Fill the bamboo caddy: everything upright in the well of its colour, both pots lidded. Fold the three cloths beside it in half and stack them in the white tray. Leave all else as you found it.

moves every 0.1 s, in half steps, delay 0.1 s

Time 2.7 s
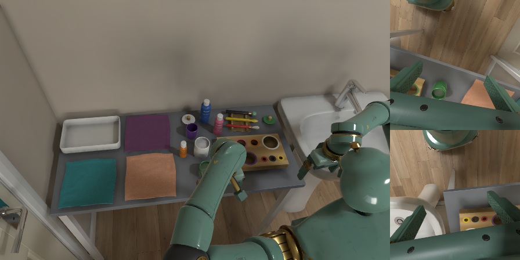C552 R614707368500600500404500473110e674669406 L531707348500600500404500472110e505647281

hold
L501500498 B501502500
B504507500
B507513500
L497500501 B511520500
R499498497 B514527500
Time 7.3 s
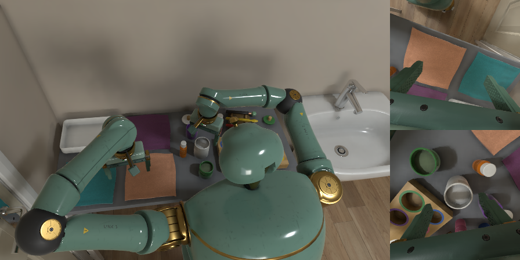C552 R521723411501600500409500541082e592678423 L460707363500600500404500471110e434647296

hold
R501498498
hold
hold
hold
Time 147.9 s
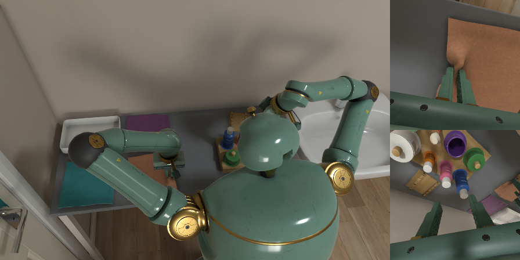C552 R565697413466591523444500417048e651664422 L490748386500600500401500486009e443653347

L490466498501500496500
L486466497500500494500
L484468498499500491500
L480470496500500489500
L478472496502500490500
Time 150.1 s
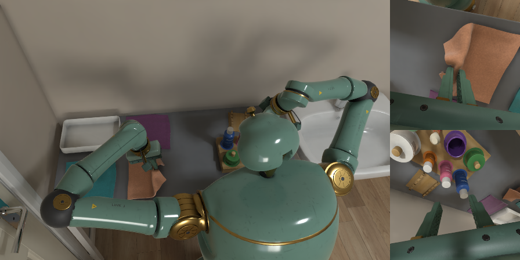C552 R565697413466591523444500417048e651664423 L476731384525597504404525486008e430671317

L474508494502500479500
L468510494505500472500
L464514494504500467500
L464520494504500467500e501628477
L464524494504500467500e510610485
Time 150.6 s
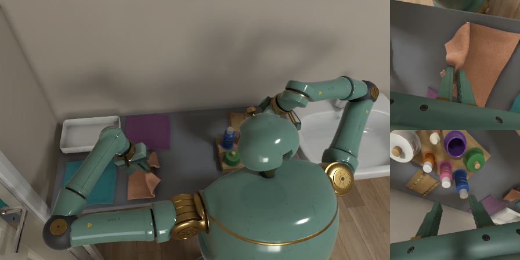C552 R565697413466591523445500417048e651665422 L469734383545589507412545488008e427694309

L464528492503500467500e515586484
L471530493504500469500
L477532493503500471500
L483526495503500477500
L488520497501500486500
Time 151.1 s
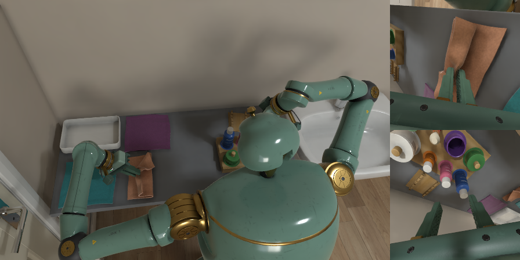C552 R565697413466591523444500417048e651664422 L460741381569571510429570490007e430716305

L494510498500500494500
L501502498501500498500
hold
L500498500
hold
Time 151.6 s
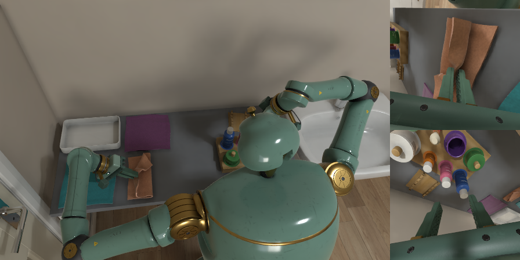C552 R565697413466591523444500417048e651664422 L459744381574566511435575491007e431719305

hold
hold
L501500498500500500508
hold
hold
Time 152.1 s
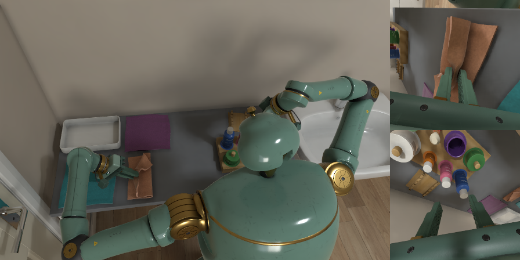C552 R565697413466591523444500417048e651664422 L459744381574566511435575491015e431719305

L500498500
L500498500500500500508
hold
hold
L491496501
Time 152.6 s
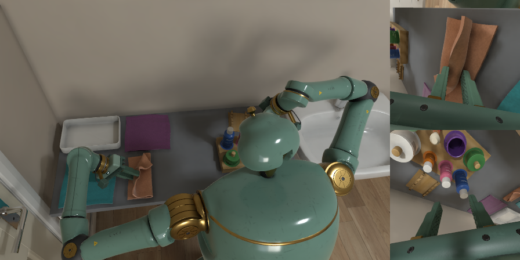C552 R565697413466591523444500417048e651664422 L459744381574566510435575491023e431719305

L484494502
L488496502
hold
hold
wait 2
L493498501499500508500
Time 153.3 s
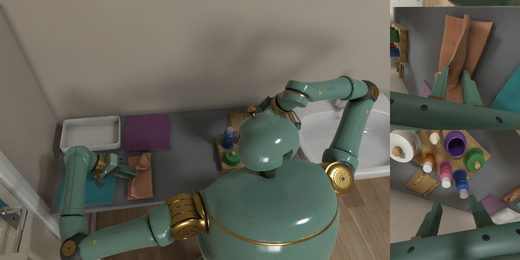C552 R565697413466591523444500417048e651664422 L456743382574566510435575491023e431717306

L484496502499500519500
L478492502497500525500
L473490502496500526500
L473486502495500528500
L474484500497500529500
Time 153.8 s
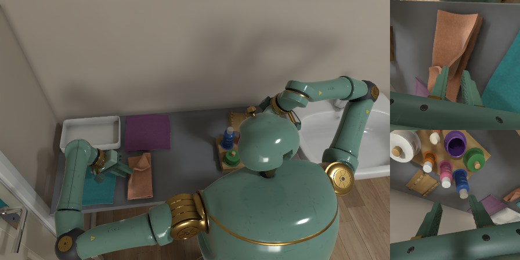C552 R565697413466591523444500417048e651664422 L451741383561579509422561489023e429711307

L478486502497500525500
L482488501497500518500
hold
hold
hold
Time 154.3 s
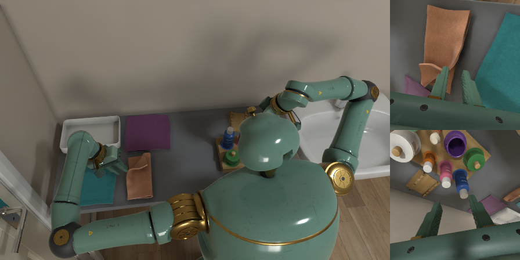C552 R565697413466591523444500417048e651664422 L447739383547588507413548488023e427702308

hold
hold
hold
L501500498
hold
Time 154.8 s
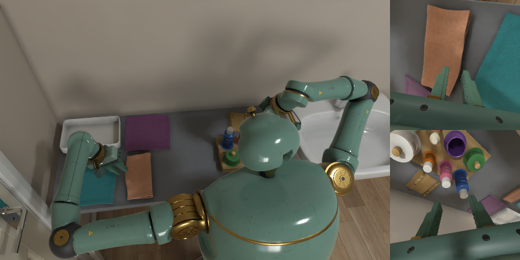C552 R565697413466591523444500417048e651664422 L447739383547588507413548488023e427703308

hold
hold
L506498500500500506500
L515498500499500513503
L525500501498500516500
L532500502498500521505
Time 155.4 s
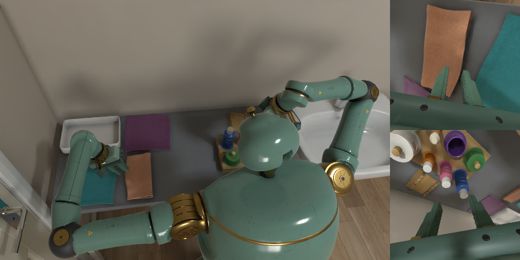C552 R565697413466591523444500417048e651664422 L448739383543590506411544488024e427702308

L538498502498500527500
L542496502496502531500
L544496503496500533500
L546496503496500533505
L546498503496500531500e519408555
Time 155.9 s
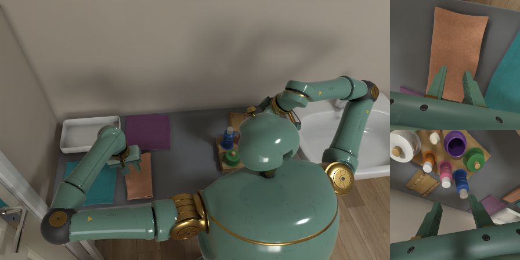C552 R565697413466591523444500417048e651664422 L458739383519598503403519487029e428681312

L544498503497500529500
L533502503497500523500
L525508501500502517500
L519516501499502513500
L513522499498500510500
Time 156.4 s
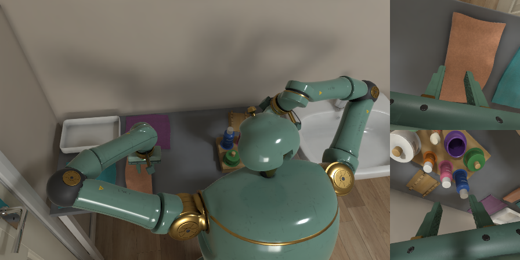C552 R565697413466591523444500417048e651664422 L468740384494600499401494487034e434661327

L511522500500500506500
L508518501500500504500
L504510500501500503500
hold
L501500498
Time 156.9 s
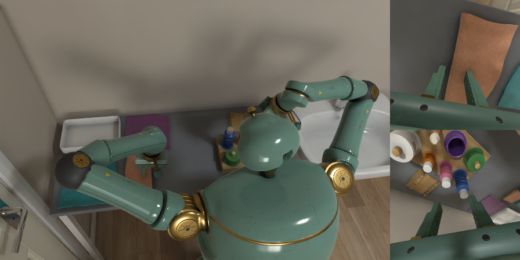C552 R565697413466591523444500417048e651664422 L471745384488599498402488487034e437658335

hold
hold
hold
L498498499
hold
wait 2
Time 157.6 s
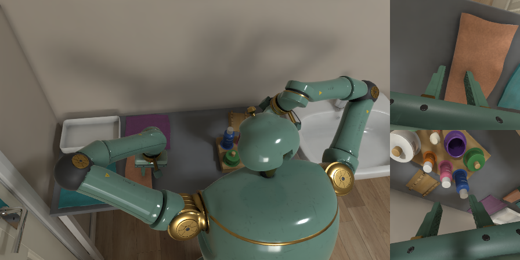C552 R565697413466591523444500417048e651664422 L470745384488599499402488487034e436658335

L500504500
L498512499
L499514497
L501512498
hold
L501502498
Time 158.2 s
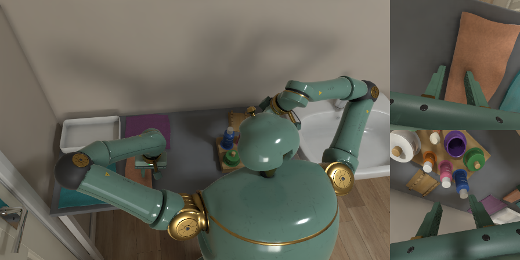C552 R565697413466591523444500417048e651664422 L470748384488599499402488487034e436659336

hold
hold
L498500499500500500496
L496500499500500500492
L496500499
L496500499500500500496
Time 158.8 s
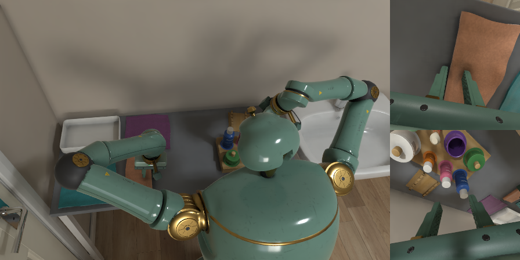C552 R565697413466591523444500417048e651664422 L470748384488599499402488487026e436659336

L494500498
L494500498500500500496
hold
L496500499500500500496
L494500500
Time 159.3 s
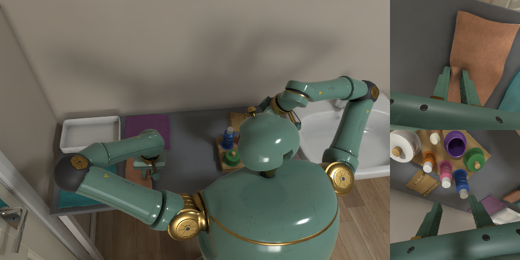C552 R565697413466591523444500417048e651664422 L469748384488599499402488487018e435660335

L494500500500500500493
L494500500
L493500497
hold
hold
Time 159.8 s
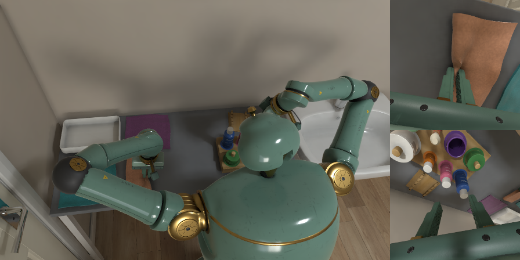C552 R565697413466591523444500417048e651664422 L467748384488599499402488487007e435660333

L498502499499500502496
hold
hold
hold
hold
hold
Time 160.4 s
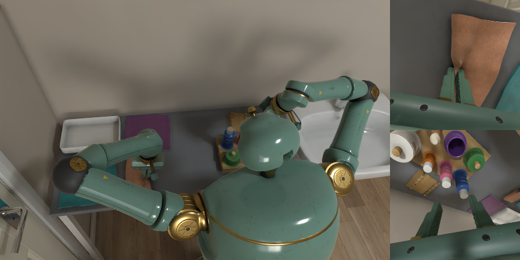C552 R565697413466591523444500417048e651664422 L467748384488599498402487487005e435660334

hold
L494492500501500498500
L490482498501500496500e491512473
L488474497500500494500
L486468499501500492500
L486464499501500492500
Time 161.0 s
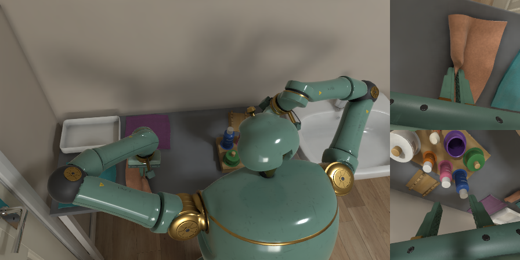C552 R565697413466591523444500417048e651664422 L465744384491600499401491487005e433662329

L486464499501500492500
L485464500501500492500
L484464502501500492500
L483460506500510496500
L481456510502520501500e500502489
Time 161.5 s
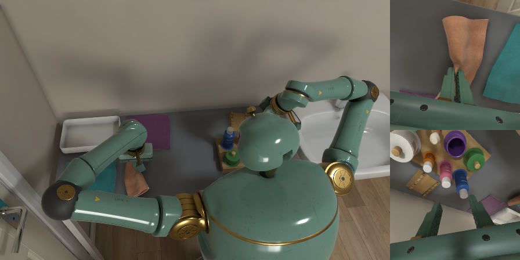C552 R565697413466591523444500417048e651664422 L461734384499600501401499488005e432665319

L480452513504524501500
L477454514504524501500
L478456517504524501500
L481458516503522503500
L485468511501518503500
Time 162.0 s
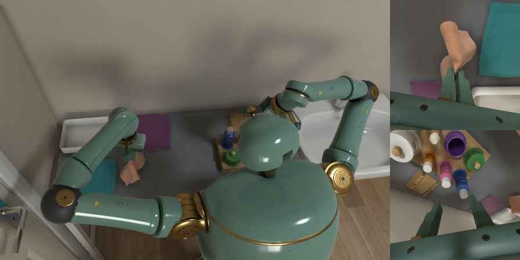C552 R565697413466591523444500417048e651664422 L455722388499600504400499510005e433664317

L491478507502512501500
L497488503502508501500
hold
hold
hold
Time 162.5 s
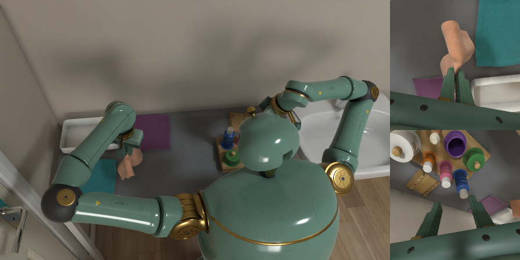C552 R565697413466591523444500417048e651664422 L454718389498600505402497518005e433663317

hold
hold
hold
hold
hold
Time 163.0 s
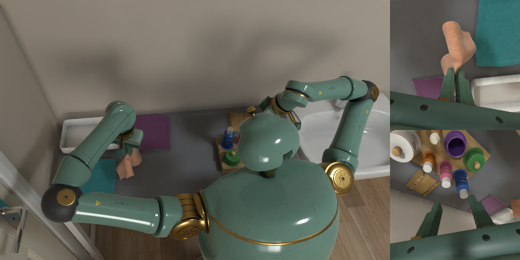C552 R565697413466591523444500417048e651664422 L454718389498600505402497518005e433663317

hold
hold
hold
hold
hold
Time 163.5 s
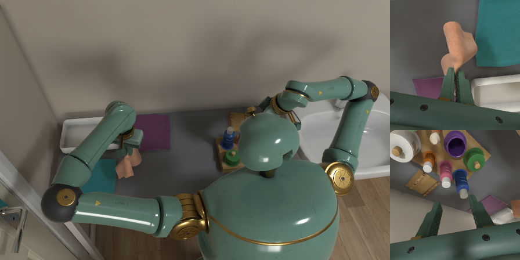C552 R565697413466591523444500417048e651664422 L454718389498600505402497518005e433663317

hold
hold
hold
hold
hold
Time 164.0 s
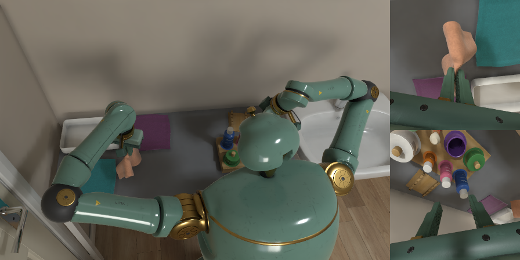C552 R565697413466591523444500417048e651664422 L454718389498600505402498518005e433663317

hold
hold
hold
hold
hold
hold
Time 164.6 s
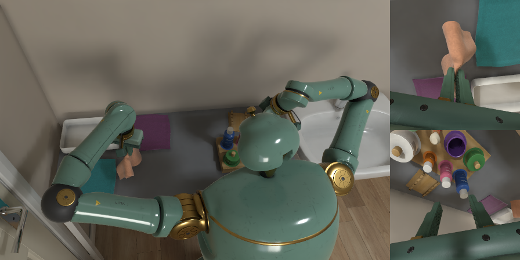C552 R565697413466591523444500417048e651664422 L454718389498600505402498518005e433663317

hold
hold
hold
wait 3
L494500500500504500500
L485500500500510500500
